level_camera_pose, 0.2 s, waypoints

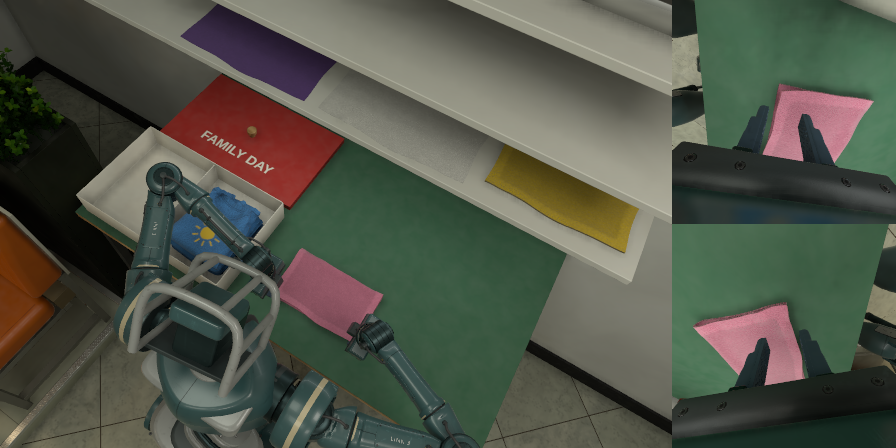R 126 1338 403, -16 95 28, -52 16 -84, 38. L -108 1340 547, 14 99 9, 51 -15 85, 38. Base. Camera 1420, 5 87 49, 100 -5 0
R531835351484595528448516416038 L473835387514599509551485585038 B500500500

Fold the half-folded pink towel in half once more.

R532832351484595527448515416038 L473832387513599508551486585038
